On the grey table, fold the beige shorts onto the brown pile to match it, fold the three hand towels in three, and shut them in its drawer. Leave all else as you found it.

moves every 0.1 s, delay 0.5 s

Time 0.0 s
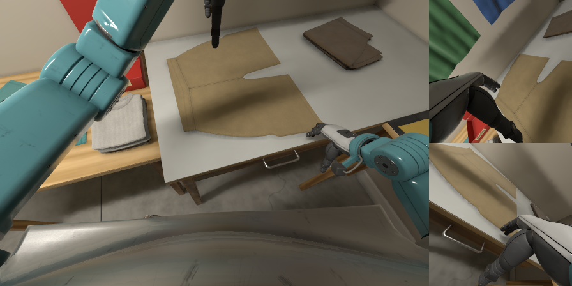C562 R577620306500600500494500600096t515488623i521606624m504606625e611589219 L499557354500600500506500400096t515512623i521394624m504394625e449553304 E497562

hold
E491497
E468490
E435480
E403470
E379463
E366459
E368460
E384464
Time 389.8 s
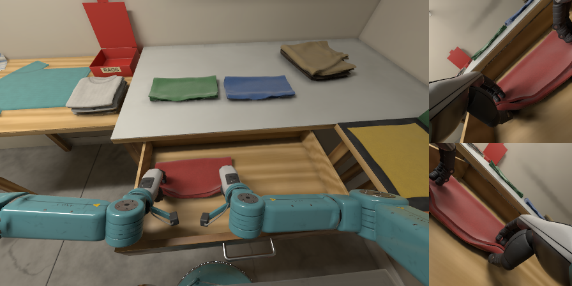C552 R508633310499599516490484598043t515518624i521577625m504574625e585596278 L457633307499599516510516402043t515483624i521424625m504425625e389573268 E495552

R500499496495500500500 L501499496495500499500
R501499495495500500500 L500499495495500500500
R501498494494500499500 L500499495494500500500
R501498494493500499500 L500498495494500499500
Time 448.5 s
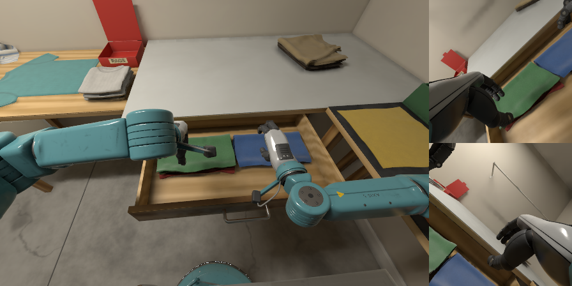C552 R535601332493570571493429570041t515519624i521574625m504575625e613572279 L478599319500600500510500400041t515481624i521425625m504425625e409565288 E495552

hold
hold
L499500500
hold
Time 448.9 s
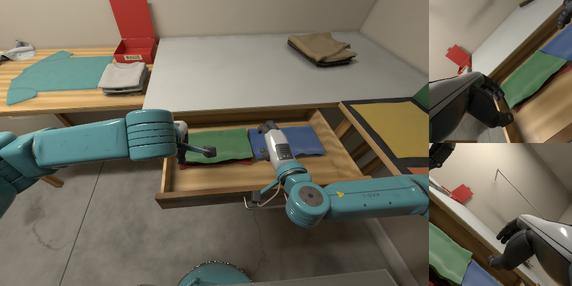C552 R536601332493570571493429570041t515519624i521574625m504575625e613572278 L478599319500600500510500400041t515481624i521425625m504425625e409565288 E495552

hold
R500500499
R501501494502500500500
R503501488505500500500
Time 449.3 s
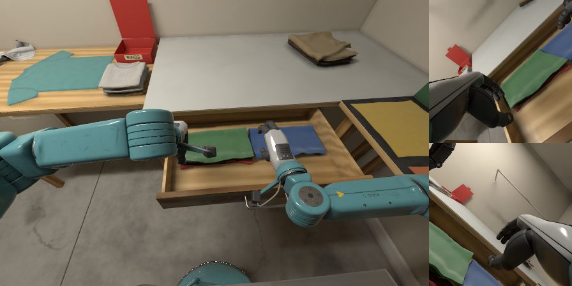C552 R535602331493571571493429570041t515519624i521574625m504575625e613572278 L478599319500600500510500400041t515481624i521425625m504425625e409565288 E495552

R505502482507500501500
R506503477509500501500
R506504472511500501500
R506506469512501501500e500513486
R506507467513501501500e497514487
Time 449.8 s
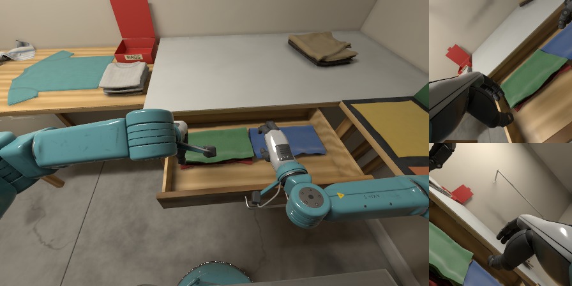C552 R536602330493569572493428569041t515519624i521574625m504575625e613573277 L478599319500600500510500400041t515481624i521425625m504425625e409565288 E495552

R505507466513500502500e497515487
R503507464509500501500e498516483
R503508463505500501500e500516475
R503509462503500500500e502515468
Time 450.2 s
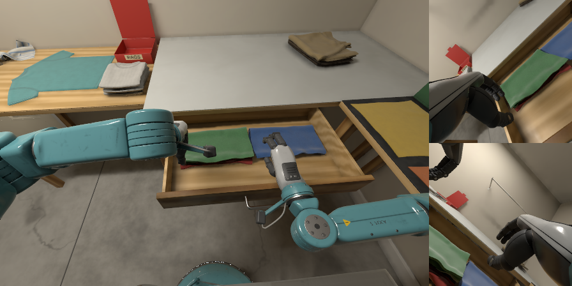C552 R538603319492558581494419558041t515519624i521574625m504575625e615578270 L478599319500600500510500400041t515481624i521425625m504425625e408565288 E495552

R504510463502500500500e502514466
R503512468502500500500e501511470
R502515475502500500500e498509475
R501520483502500500500e496509480
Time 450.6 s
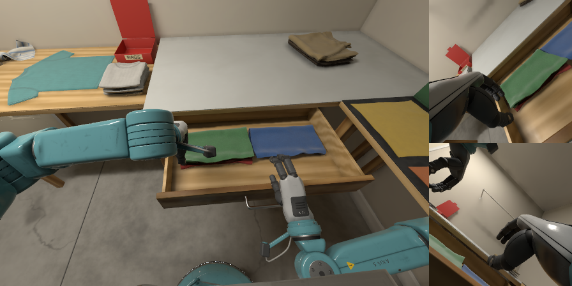C552 R540605304491545589496411545041t515519624i521574625m504575625e614585262 L478599319500600500510500400041t515481624i521425625m504425625e408565287 E495552

R501526490e495510483
R500533495e492511485
R500536496
R500532498
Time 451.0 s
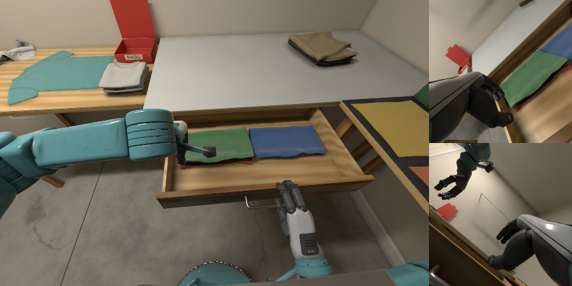C552 R542610290491542590496409542041t515519624i521574625m504575625e614590249 L478599319500600500510500400041t515481624i521425625m504425625e408565288 E495552

R500525502
R500518508
R499512514
R499507515
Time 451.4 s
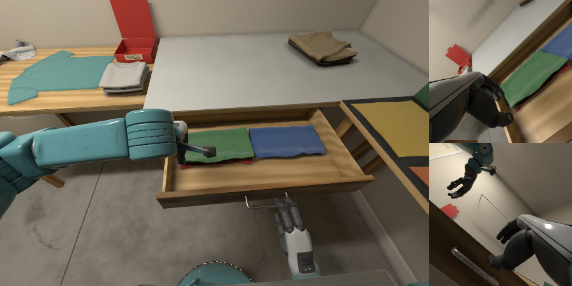C552 R542624285491540591496408540041t515519624i521574625m504575625e611594243 L478599319500600500510500400041t515481624i521425625m504425625e408565288 E495552

R499504512
R499502506
hold
R500500500
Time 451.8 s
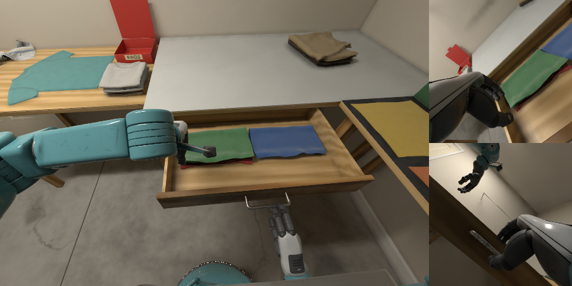C552 R542632288491540591496408540041t515519624i521574625m504575625e608597244 L478599319500600500510500400041t515481624i521425625m504425625e408565288 E495552

hold
hold
hold
R501500500
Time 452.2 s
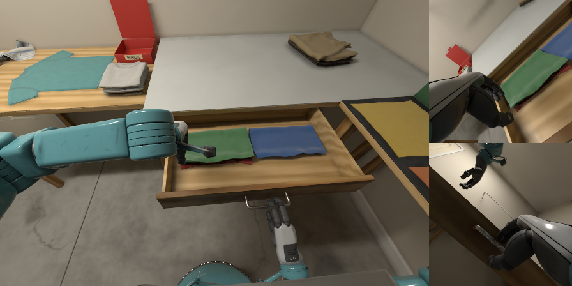C552 R541633292491541591496409540041t515519624i521574625m504575625e607597245 L478599319500600500510500400041t515481624i521425625m504425625e408565288 E495552

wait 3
R500500504
R499501508
R499501511
R499501514
R499501517
R498501519
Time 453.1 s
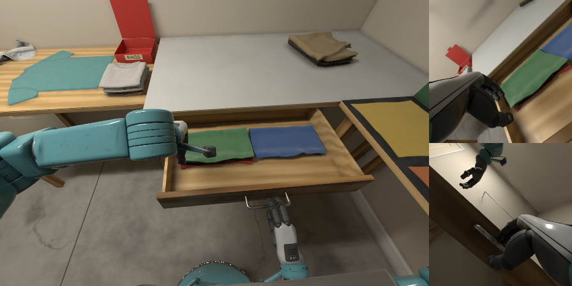C552 R542633292491541591496409540041t515519624i521574625m504575625e607597245 L478599319500600500510500400041t515481624i521425625m504425625e408565288 E495552

R498501522
R498500523i501501501
R498500523e498499513
R498500523i501502501e497499513
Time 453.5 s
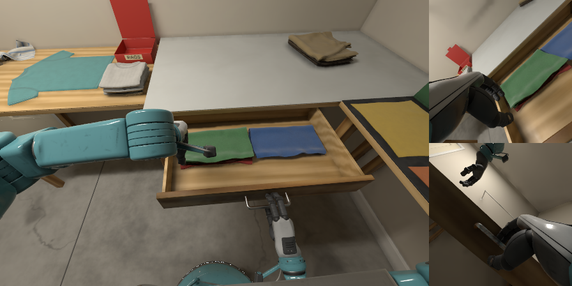C552 R541634298491540591496409540040t515519624i521573625m504574625e607597248 L478599319500600500510500400041t515481624i521425625m504425625e408565288 E495552

R498500523e497499511
R498500522
R498500522i500503500
R498500523
